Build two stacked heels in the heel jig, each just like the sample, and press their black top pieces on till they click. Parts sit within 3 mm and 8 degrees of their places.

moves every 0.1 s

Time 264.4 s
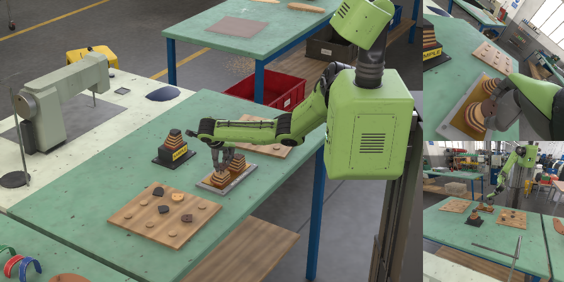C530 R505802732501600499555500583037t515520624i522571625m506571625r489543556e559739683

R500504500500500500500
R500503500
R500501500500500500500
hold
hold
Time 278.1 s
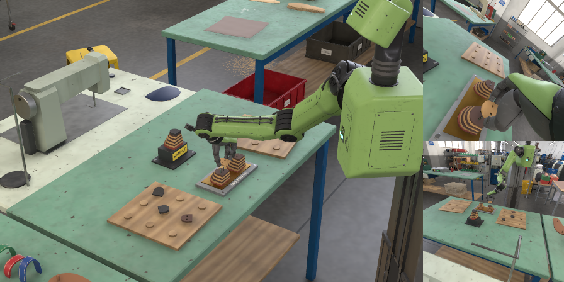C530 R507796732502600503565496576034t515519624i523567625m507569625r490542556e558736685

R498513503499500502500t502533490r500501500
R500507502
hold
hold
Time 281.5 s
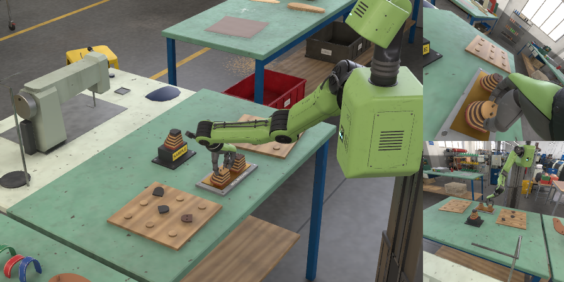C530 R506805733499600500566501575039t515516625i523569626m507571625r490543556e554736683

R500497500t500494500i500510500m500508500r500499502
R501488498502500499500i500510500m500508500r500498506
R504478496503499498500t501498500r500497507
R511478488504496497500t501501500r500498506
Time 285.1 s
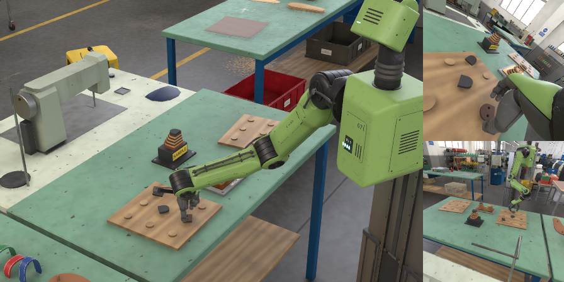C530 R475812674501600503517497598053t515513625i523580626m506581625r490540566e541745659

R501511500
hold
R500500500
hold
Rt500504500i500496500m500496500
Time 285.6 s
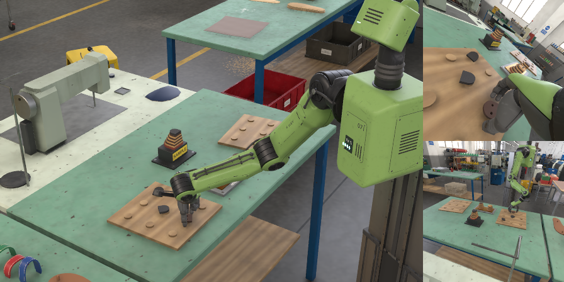C530 R475815674500600502517498599053t515513625i523580626m506581625r490540566e541745658

R500500499t500505500i500495500m500495500
Ri500495500m500495500
Rt500504500i500495500m500495500
Rt500505500i500494500m500495501
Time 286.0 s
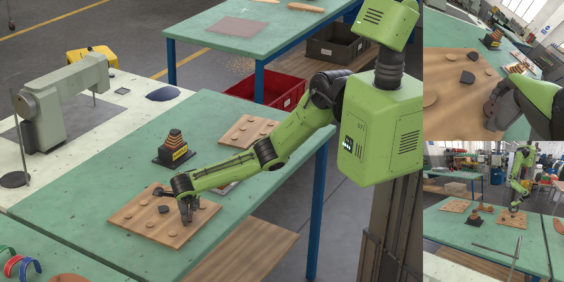C530 R475815674500600502517498599041t515518625i523574626m506574625r490540566e541745658

Ri500494500m500495500
Rt500505500i500494500m500495500
Rt499500500i500494500m500499500
Rt500502499i500498499m500499499
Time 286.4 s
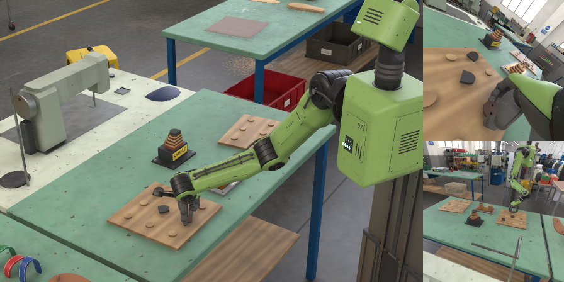C530 R475815674500600502517498599036t515519625i524568626m506571626r490540566e541745658

Rt501514497i499494498m500494498r500500499
Rt502527493i499490497m499489496r500500497
Rt503534489i498485495m499485494
R500497500t503532490r500500497
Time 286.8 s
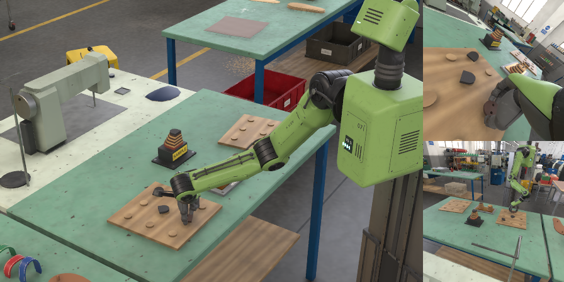C530 R475815674500600502517498599031t516523624i524568625m506570625r490540563e541745658

R499481500502499499500i498483495m500484495r500500497
R499463500505499499500i498484495m500485495
R500451499506500499500r500500497
R501449499506500499500
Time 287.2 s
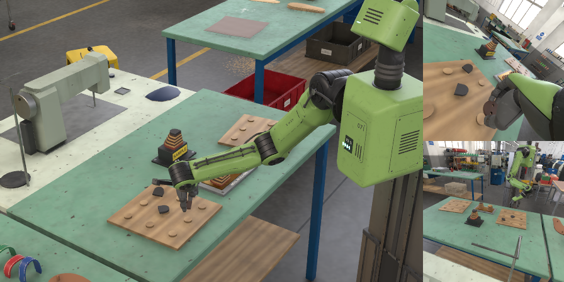C530 R475799674501600509516491598031t516522624i523567625m506569625r490540559e542743663

R501467499504500499500t502532489r500501497
R501488500
hold
Rr500501499
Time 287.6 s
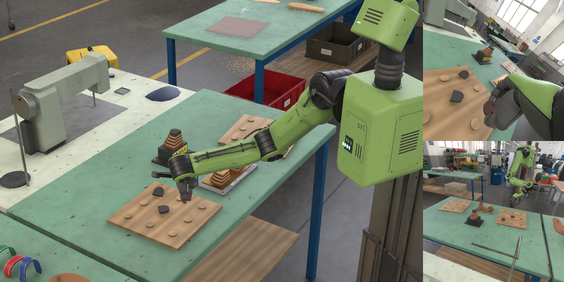C530 R475793674502599511516489598031t516522624i523567625m506569625r490541557e541741665

hold
B500500492
Rr500501499 B500500477
B500500459
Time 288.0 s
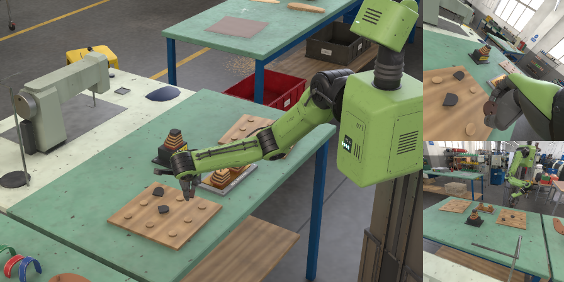C530 R479793679503599511520488597031t516522624i523567625m506569625r490542556e543741667

R501500501 B500500446
R501500502 B500500437
R501500501 B500500432
B501500431
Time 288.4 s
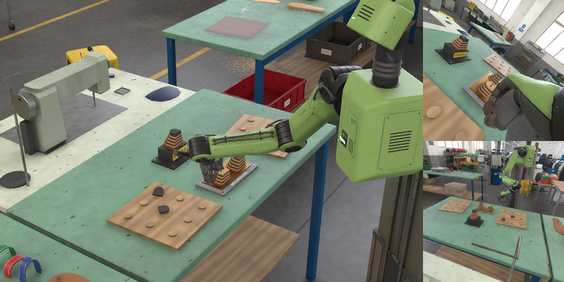C530 R498793704505599511539488592031t516522624i523567625m506569625r490543556e558741678

B501500435
B500500443
B500500456
B500500471
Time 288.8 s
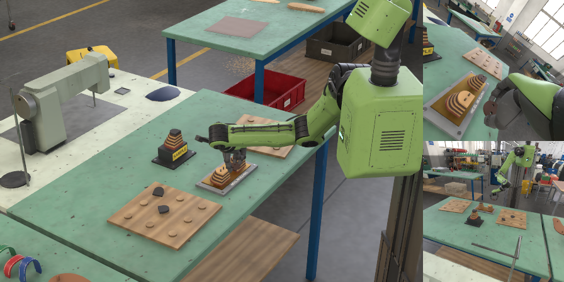C530 R517793720506599510552489584031t516522624i523567625m506569625r490543556e573741686

R500499499 B500500487
R498499498
hold
hold
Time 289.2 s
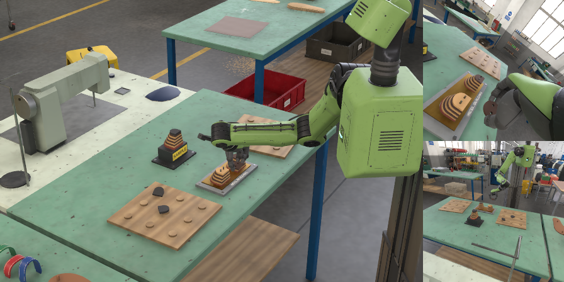C530 R518793721506599509554489584031t516522624i523567625m506569625r490543556e575741687

hold
hold
R482506516498504502500
R465511531495507504500
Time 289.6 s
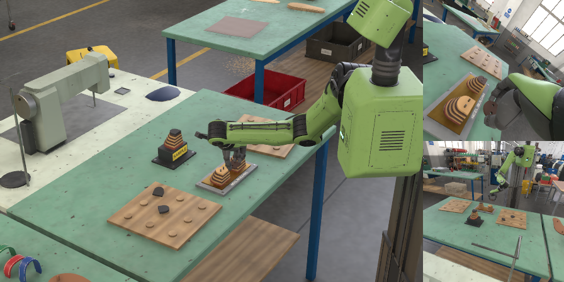C530 R513795725504600507557492582031t516522624i523567625m506569625r490543556e571741686

R467515529494506504500
R478517519495504503500
R491511509497502502500
hold
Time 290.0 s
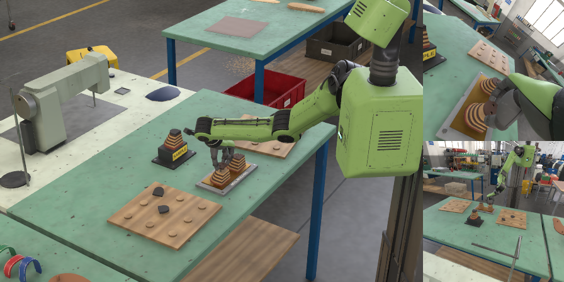C530 R505800732501600500561499579031t516522624i523567625m506569625r490543556e556736684

hold
hold
R499503500500500501500
R499504500t501531490
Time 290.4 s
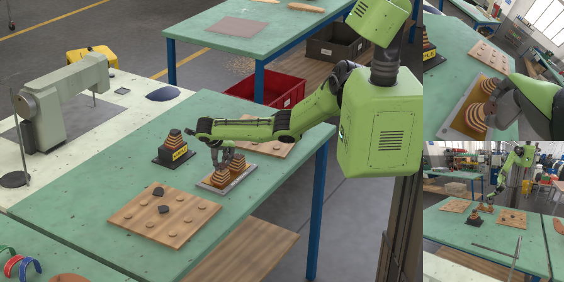C530 R505801732500600500561500579031t516522624i523567625m506569625r490543556e557736684

R500504499500500501500
R501503499
R501503500
R500503500
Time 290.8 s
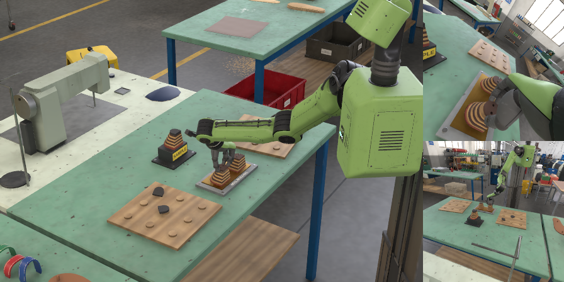C530 R505802732500600500561500579031t515522624i523567625m506569625r490543556e557737684

hold
R499501500
hold
hold
R500501500500500501500
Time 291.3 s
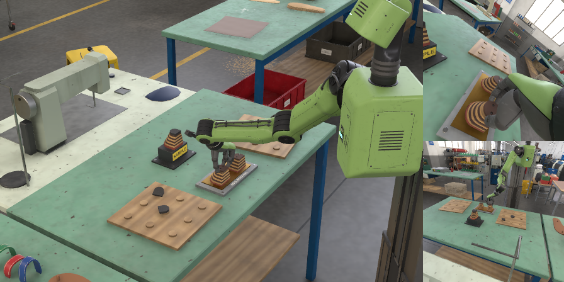C530 R505803732499600500561500579031t515522624i523567625m506570625r490543556e556737683

R500503500
hold
hold
hold
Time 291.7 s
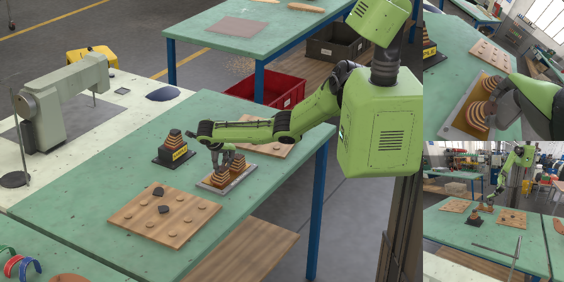C530 R505804732499600500561500579031t515522624i523567625m506569625r490543556e556737683

hold
hold
hold
R501500500
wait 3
Rt501516496i499492498m500492498
R500499500t501500500i500499500m500499500
Rt500499500i500502500m500501500
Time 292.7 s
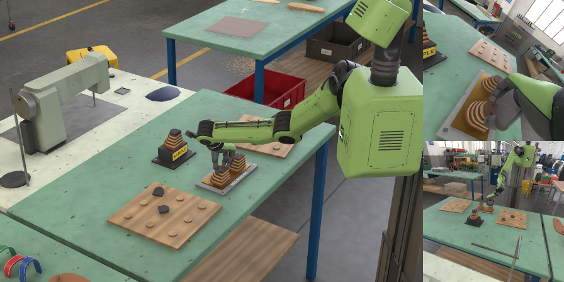C530 R505804732499600500561500579034t515520625i523568625m506570626r490543556e557737683

Rt500498500i500503500m500503500
Rt500498500i500504500m500504500
R500498499501500500500t500493500i500508500m500508500r500499502
R500495499t500494500i500508500m500506500r500499505
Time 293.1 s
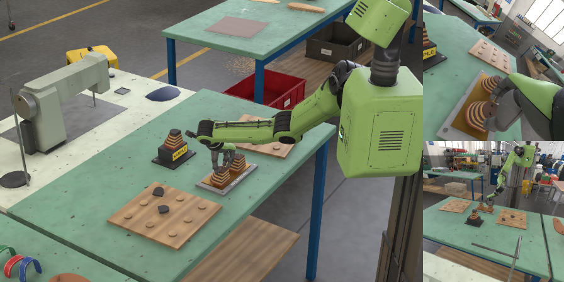C530 R505803732499600501561500579045t515516625i524575625m506577626r490542557e557737683

R498489500501499499500t500497500r500499506
R490476503500495499500r500499506
R481464504500490500500r500499505
R475457505499486500500r500499504
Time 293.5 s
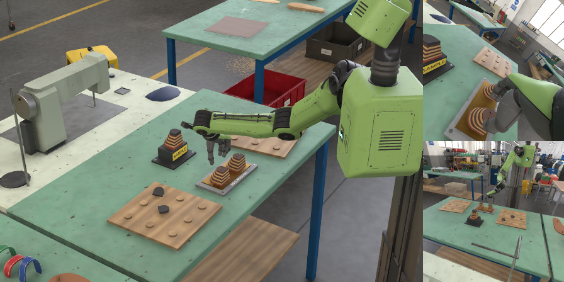C530 R500791733499600501553499585050t515514625i524578625m506579626r490541564e557735686

R474454506499484499500
R475452506500483499500
R476451505501482499500
R479451504501483499500
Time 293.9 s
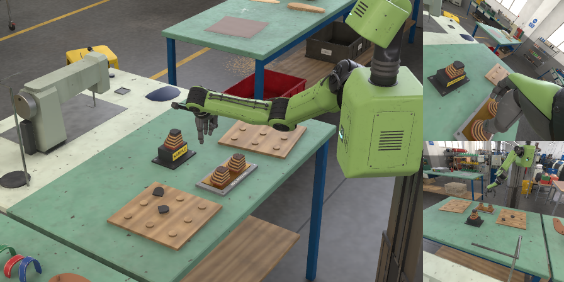C530 R489770736501600501529499596049t515514625i524579625m506579626r490540566e554729690

R482452504502484499500
R487462503502487499500
R492475502502491499500
R497488501
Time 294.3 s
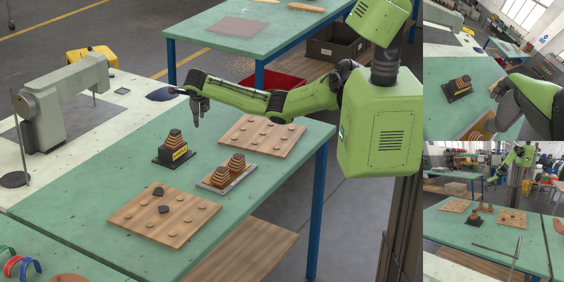C530 R484756737502600504512496599049t515514625i524579625m506579626r490540566e552724693

R499496500
R500499500500500500500
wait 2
B497500509
B493500525
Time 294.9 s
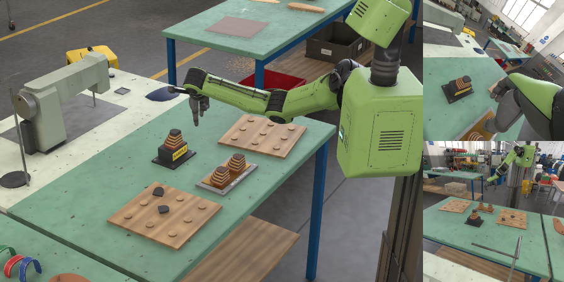C530 R484756737502600504512496599049t515514625i524579625m506579626r490540566e551724692

R500500498 B488500542
R500499497 B484499556
B481499565
R500499498 B481499569
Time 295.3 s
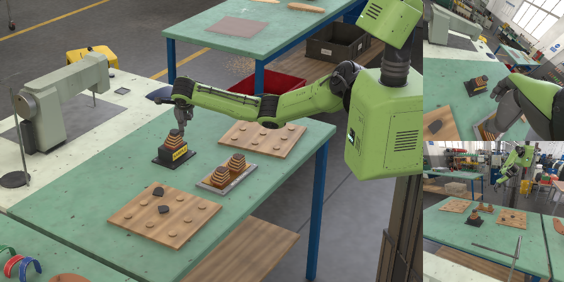C530 R469756716501600504496496600049t515514625i524579625m506579626r490540566e543724683

R500500500500500500500 B481499566
B483499560
B486499548
B490499533
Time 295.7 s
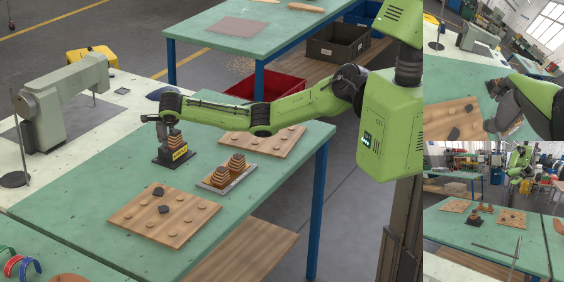C530 R457755689500600504478496598049t515514625i524579625m506579626r490540566e535724670

R500500501 B495500515
hold
hold
R499501500
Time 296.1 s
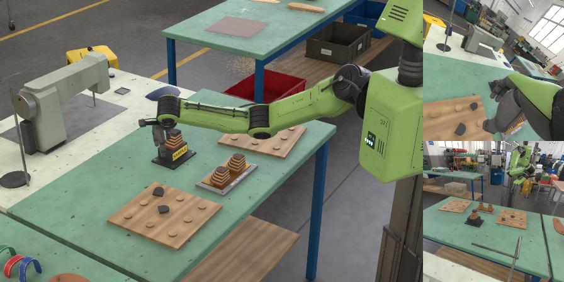C530 R456756685500600504476496597049t515514625i524579625m506579626r490540566e534724668

hold
hold
hold
R500502500
